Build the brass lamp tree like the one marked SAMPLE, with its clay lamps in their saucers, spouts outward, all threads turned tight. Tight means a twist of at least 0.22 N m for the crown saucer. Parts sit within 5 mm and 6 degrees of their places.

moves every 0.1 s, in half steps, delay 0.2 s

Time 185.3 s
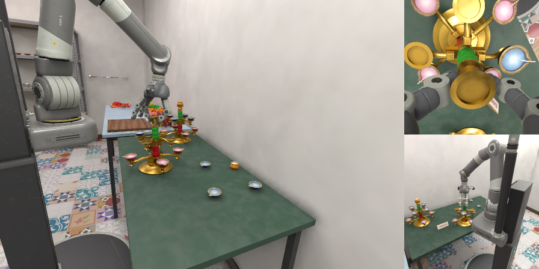C516 R443546477489599503404489525024t500475675i530595676m500522677r470594676e384420430

hold
hold
R500500500500544500500
R500500500500590500500
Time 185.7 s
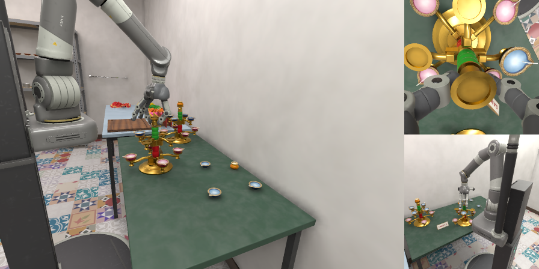C516 R443548477489599503404489525023t500475675i530595676m500522677r470594676e385420430

R500500500500606500500
R500500500500604500500
R500500500500602500500
R500500500500602500500
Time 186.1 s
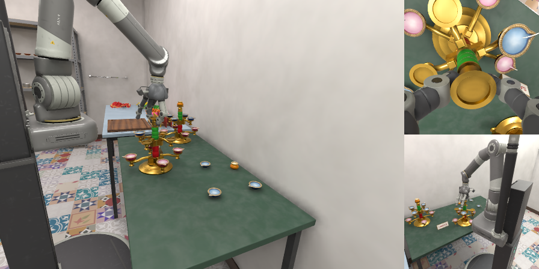C516 R443548477492599508430489571023t500475675i530595676m500522677r470594676e380419432

R499500502500598500500
R499500502500592500500
R499500502500588500500
R499500502500586500500
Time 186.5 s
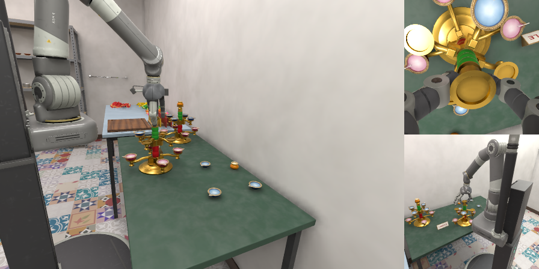C516 R443548477500599511499489599023t500475675i530595676m500522677r470594676e373418435

R499500502500584500500
R499500502500584500500e483502516
R499500502500582500500
R501500503500580500500
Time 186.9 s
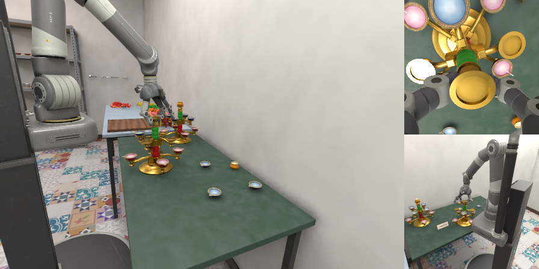C516 R442548477507599509561489579023t500475675i530595676m500522677r470594676e367418438

R501500503500578500500
R501500503500578500500
R501500503500576500500e506502505
R501500503500576500500
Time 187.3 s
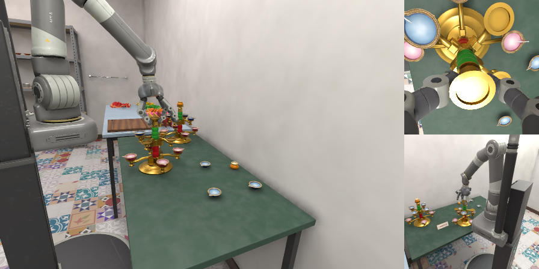C516 R442548477511599503595489529023t500475675i530595676m500522677r470594676e365418440

R501500503500576500500
R501500503500572500500
R501500503500570500500
R501500503500570500500
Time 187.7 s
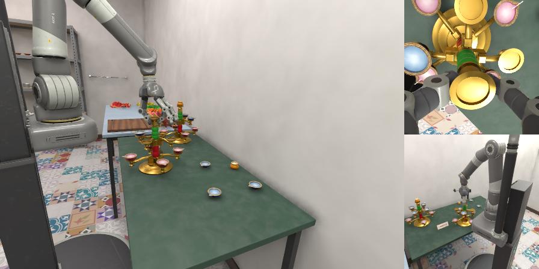C516 R442548477511599497595489472023t500475675i530595676m500522677r470594676e368418440

R503500504500572500500
R504500502500574500500
R504500502500576500500
R504500502500584500500
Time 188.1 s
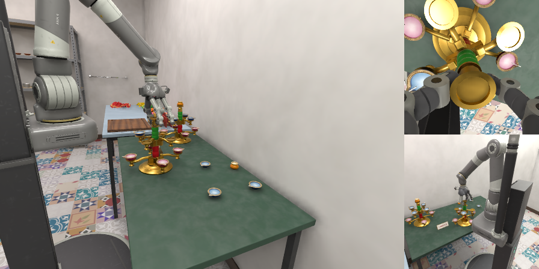C516 R442548477508599492567489426023t500475675i530595676m500522677r470594676e376419434

R504500502500594500500e544508484
R504500502500600500500
R504500502500604500500
R504500502499606502500
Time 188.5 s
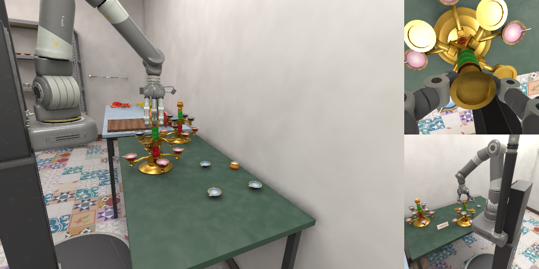C516 R442548477501599489509489401023t500475675i530595676m500522677r470594676e384420431

R504500500499598502500
R503500499500564500500
R502500501500528500500
R502500501500512500500
